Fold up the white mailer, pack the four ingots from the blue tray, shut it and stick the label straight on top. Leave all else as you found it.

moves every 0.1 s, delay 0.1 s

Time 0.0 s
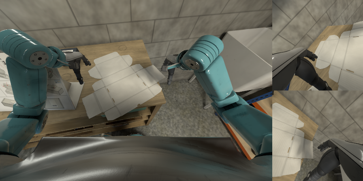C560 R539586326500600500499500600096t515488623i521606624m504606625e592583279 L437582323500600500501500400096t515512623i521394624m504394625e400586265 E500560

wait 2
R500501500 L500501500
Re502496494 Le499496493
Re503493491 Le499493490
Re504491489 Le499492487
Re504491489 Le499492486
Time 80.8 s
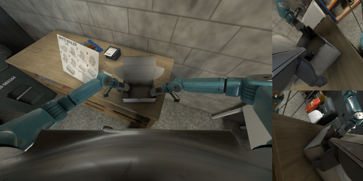C560 R533652329501595530400504493003t515535624i522554626m503554625e605563288 L477652337494597524400495493053t515487624i521419625m504420625e412590273 E500560

hold
Lt500497500i500501500
L500501500t500495500i500500499
Ri499480490m501496498 L501501500
Lt500496500
L501500500t500496500
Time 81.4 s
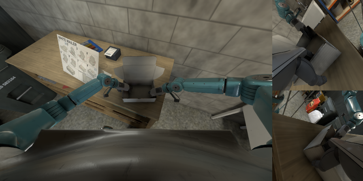C560 R533652329501595530400504493003t514536624i520554626m503554625e605563288 L477652337494597524400495493049t515483624i521418625m504420625e412590273 E500560

L501500500t500496500
L502501500500501500500t500496500
Lt500496500
hold
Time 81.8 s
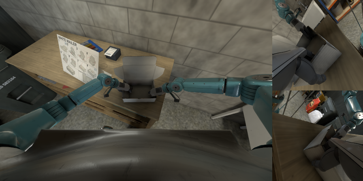C560 R533652329501595530400504493003t514536624i520554625m504554625e605563288 L478652337494597524400495493045t515479624i521418625m504420625e413590273 E500560

L500500501500500498500t500497500
L500500501500501495500t500497500
L498501500500502494500t500497500
L498501500500501495500t500496500
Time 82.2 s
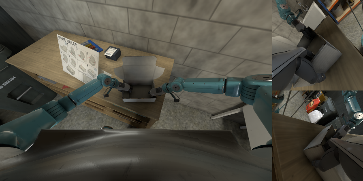C560 R533652329501595530400504493003t514536624i520554625m504554625e605563288 L478652337497597524400499494041t515475625i521418625m504420625e412591272 E500560

L497501501500501496500
L496500501500501496500t500497500
L496500501500501496500t500497499i500504501m500502500
L496500500500501496500t501486496i499511500m500506499
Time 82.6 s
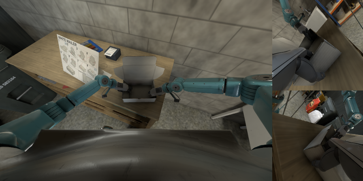C560 R533652329501595530400504493003t514536624i520554625m504554625e605563288 L477652337505597524400506496038t515471625i521418625m504419626e411591271 E500560

L496500500500501497500t502477491i499518498m501510498
L496500500500500497500t502476490i499519496m501510497
L498499500500501496500t503478491i500517496m500509498
L497500501501501497500t502480492
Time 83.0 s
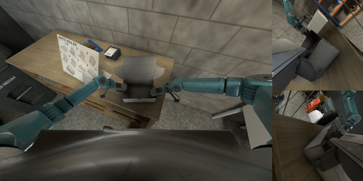C560 R533652329501595530400504493003t514536624i520554625m504554625e605563288 L476652337510596524401511497023t516463622i521425625m504425624e410591270 E500560

L498500501
L499500500500500499500t502481492i499517496m500509498
Lt502481492
hold
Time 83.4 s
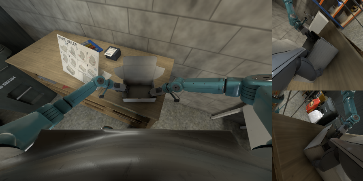C560 R533652329501595530400504493003t514536624i520554625m504554625e605563288 L475652337513596525401514498016t516459621i521429625m504429624e409591269 E500560

Lt503480492i500514496m500507498
hold
hold
L501500500500501496500t502481491i499513496m501506498
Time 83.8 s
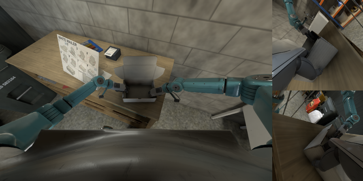C560 R533652329502595530400504493003t514536624i520554625m504554625e605562288 L475652337513596525401514498009t516457621i521433624m504432624e409591269 E500560

L500500500500502492500i499511497m501506499
L498500500500503491500t502482492
L497499500500503491500m500505499
Lt503481491i500510497
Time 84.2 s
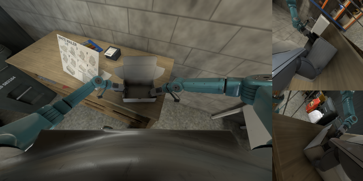C560 R533652329501595530400504493003t514536624i520554625m504554625e605562288 L474653337521595525402521500005t515455621i521436623m505435623e409592268 E500560

L499498500500501496500t503480490
Lt503479490
hold
hold
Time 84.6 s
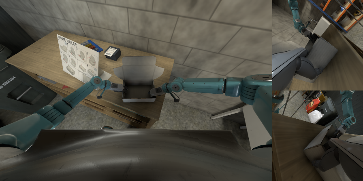C560 R533652329501595530400503493003t514536624i520555626m504555625e605563288 L474653337524594525403524501005t516456622i521437623m504436624e410592268 E500560

L500498499505499502500
L502498498509497507500
L503498497510497509500
L504499497511497509500t502481491i499511497m500507497
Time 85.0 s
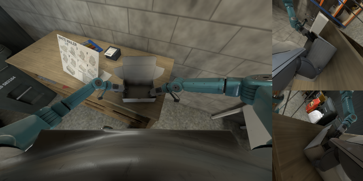C560 R533652329501595530400504493003t514536624i520554625m504555625e605563288 L474653337515593533401516499004t516455621i521436624m504435624e408592266 E500560

L504500498512497509500
L504501498512496508500
L503501498513496507500
L503501497515497505500t502481491i500509497m500507497
